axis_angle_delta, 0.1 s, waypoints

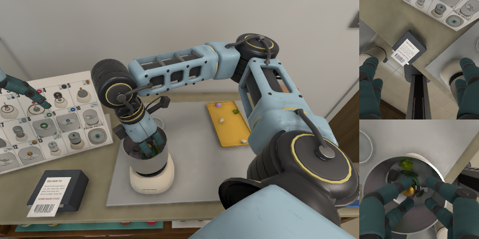R 362 -210 214, -3 -19 -98, -98 18 0, 18, tips 18 -17 131, 19 17 131, -19 16 131, -19 -16 131. L 577 0 332, 0 0 -100, 0 -100 0, 112, tips 19 66 131, 19 -66 131, -19 -66 131, -19 66 131. Base. Head -46 46. Camera 110 -60 608, 47 -50 -72, -72 -69 0

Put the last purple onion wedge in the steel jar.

right rotation: 0.17 -0.59 -0.79 0.3; gripper: 1.8; thumb: 0.0 0.0 -0.1; index: 0.0 0.0 -0.1; middle: 0.0 0.1 0.0; ring: 0.0 0.0 0.0
left position: 0.0 0.0 0.0; rotation: -0.63 -0.77 -0.04 0.1
base: 0.0 0.0 0.0
head: -0.4 0.0
